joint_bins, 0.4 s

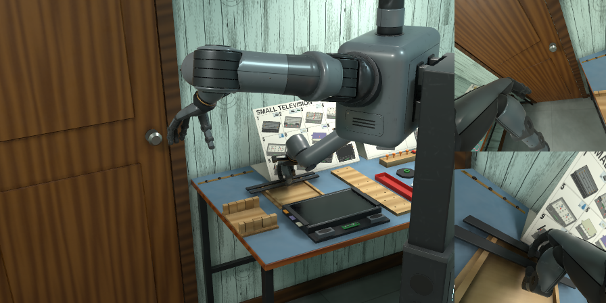R joints 18 40 -57 70 1 -55 103, 544 -332 20, -1 0 -100, 74 -67 0, 9, tips 17 28 108, 25 64 109, 6 44 75, -13 40 67. L joints 84 85 -88 118 -116 54 -117, 530 199 386, 0 1 -100, -100 0 0, 96, tips 17 13 122, 29 -106 123, 6 -107 125, -18 -107 121. Torso joints 850. Base. Camera -432 1310 968, 56 -73 -39, -81 -59 -5

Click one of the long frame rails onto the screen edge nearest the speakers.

126 126 128 128 125 128 130 24 128 128 128 128 128 128 128 128 128 128 128 128 128 127 128 127 128 128 128 255 128 128 128 128 128 128 128 128 128 128 128 128 128 128 128 128
